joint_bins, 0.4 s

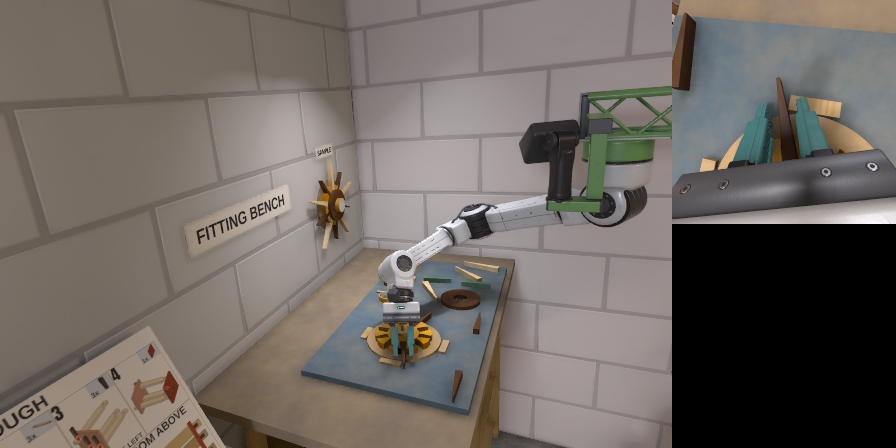R joints 28 74 -101 82 -72 58 -64, 774 276 46, -20 55 -81, 94 33 -1, 28. Torso joints 447. Base. Camera 442 1172 679, 46 -84 -28, -89 -46 -9

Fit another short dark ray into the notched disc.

129 135 131 136 129 129 138 79 128 128 128 128
